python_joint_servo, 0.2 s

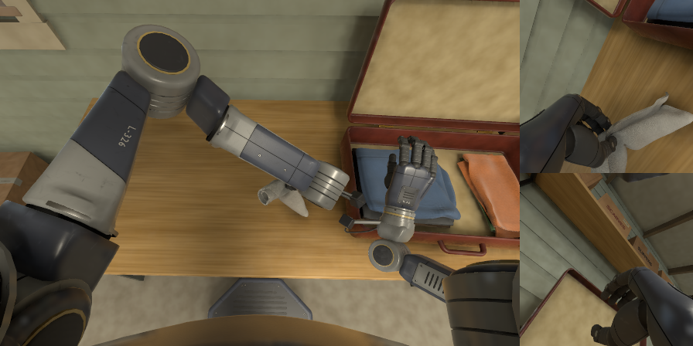R joints -81 -55 30 103 80 83 -46, 429 -315 1100, 96 -24 -18, 17 -4 98, 39, tips 15 20 125, 21 74 126, 4 74 126, -13 75 121, -28 77 109. L joints -16 89 -120 88 57 -82 96, 400 -70 984, 1 35 -94, -97 21 7, 4, tips 18 -41 122, 21 -60 125, 4 -60 124, -13 -56 122, -28 -58 109. Torso joints 716. Base. Head 1 60. Camera 100 -1 1560, 50 1 -87, 2 -100 0
right.servo_j([-1.416, -0.968, 0.530, 1.804, 1.403, 1.442, -0.795])
right.gripper.move(0.039)
right.move_thumb(0.015, 0.020, 0.125)
right.move_index(0.021, 0.074, 0.126)
right.move_middle(0.004, 0.074, 0.126)
right.move_ring(-0.013, 0.075, 0.121)
right.move_little(-0.028, 0.077, 0.109)
left.servo_j([-0.286, 1.557, -2.097, 1.538, 0.998, -1.434, 1.679])
left.gripper.move(0.004)
left.move_thumb(0.018, -0.041, 0.122)
left.move_index(0.021, -0.060, 0.125)
left.move_middle(0.004, -0.060, 0.124)
left.move_ring(-0.013, -0.056, 0.122)
left.move_little(-0.028, -0.058, 0.109)
torso.move(0.716)
base.move(0.000, 0.000, 0.000)
head.move(0.018, 1.048)

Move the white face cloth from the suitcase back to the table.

right.servo_j([-1.418, -0.962, 0.526, 1.790, 1.399, 1.447, -0.789])
right.move_little(-0.027, 0.076, 0.109)
left.servo_j([-0.224, 1.537, -2.155, 1.614, 0.901, -1.378, 1.760])
left.gripper.move(0.000)
left.move_thumb(0.016, -0.048, 0.119)
left.move_index(0.021, -0.053, 0.123)
left.move_middle(0.004, -0.058, 0.123)
torso.move(0.719)
head.move(0.020, 1.046)
